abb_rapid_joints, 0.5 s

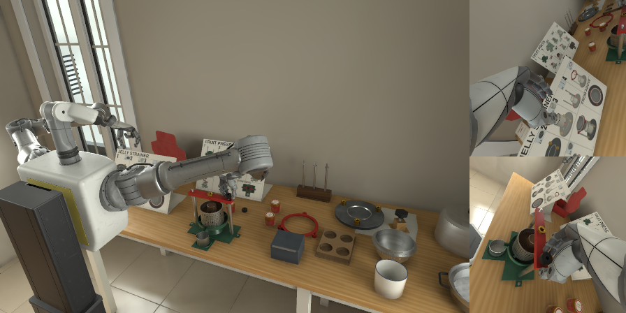R joints 93 90 -121 108 -36 31 107, 521 -320 223, 0 0 -100, 41 91 0, 37, tips 14 25 134, 25 77 135, 7 78 135, -11 44 70. L joints 61 85 -51 121 90 -56 14, 605 310 343, 0 0 -100, -78 63 0, 42, tips 14 -22 134, 25 -80 135, 7 -80 135, -11 -43 71. Torso joints 780. Base. Camera -560 -941 995, 80 43 -43, 44 -89 -6
T_ROB_R: MoveAbsJ [92.6,89.6,-121.1,107.7,-35.8,30.5,106.9], vmax, fine, tool0;
T_ROB_R: g_MoveTo 37.0;
T_ROB_R: Set_thumb [14.3,24.5,134.1];
T_ROB_R: Set_index [25.4,77.5,135.1];
T_ROB_R: Set_middle [6.6,78.0,135.1];
T_ROB_R: Set_ring [-10.6,43.5,69.8];
T_ROB_L: MoveAbsJ [60.9,85.0,-50.7,120.9,89.6,-56.3,14.2], vmax, fine, tool0;
T_ROB_L: g_MoveTo 42.1;
T_ROB_L: Set_thumb [13.8,-21.6,133.9];
T_ROB_L: Set_index [25.5,-79.8,135.5];
T_ROB_L: Set_middle [6.7,-80.0,135.3];
T_ROB_L: Set_ring [-10.6,-43.3,71.2];
Set_torso [779.8];
Set_base [0.0,0.0,0.0];

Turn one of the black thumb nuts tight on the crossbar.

T_ROB_R: MoveAbsJ [88.4,73.9,-111.8,87.1,-36.5,75.5,57.0], vmax, fine, tool0;
T_ROB_R: g_MoveTo 36.6;
T_ROB_R: Set_thumb [14.4,25.2,134.1];
T_ROB_R: Set_index [25.4,76.9,134.9];
T_ROB_R: Set_middle [6.6,77.9,135.1];
T_ROB_R: Set_ring [-10.6,43.7,71.4];
T_ROB_L: MoveAbsJ [60.9,85.2,-50.6,121.0,89.6,-56.2,14.2], vmax, fine, tool0;
T_ROB_L: g_MoveTo 42.0;
T_ROB_L: Set_thumb [13.4,-21.1,133.9];
T_ROB_L: Set_middle [6.7,-79.9,135.3];
T_ROB_L: Set_ring [-10.7,-43.9,71.1];
Set_base [0.1,0.0,0.0];
